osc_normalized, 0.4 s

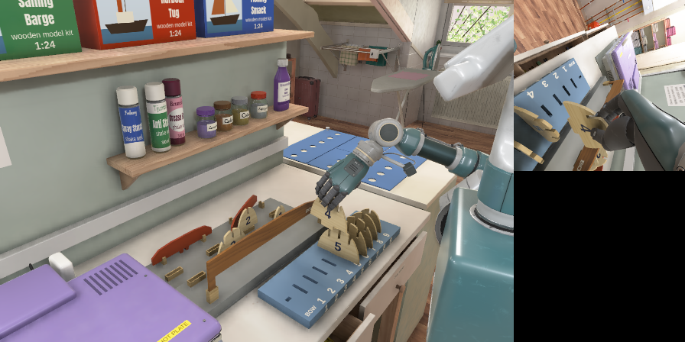R 360 -346 193, 46 -12 -88, 18 98 -4, 1, tips 15 39 124, 20 56 126, 4 54 125, -12 49 122, -28 59 110. Base. Camera 146 503 686, 41 -81 -42, -89 -45 0

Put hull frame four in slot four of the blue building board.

[-0.116, 0.131, -0.426, 0.014, -0.010, 0.299, 1.00, 0.000, 0.000, 0.000, 0.000, 0.000, 0.000, 0.000, 0.000, 0.000, 0.000, 0.000, 0.000, 0.000, 0.000, 0.000, 0.000, 0.000, 0.000]
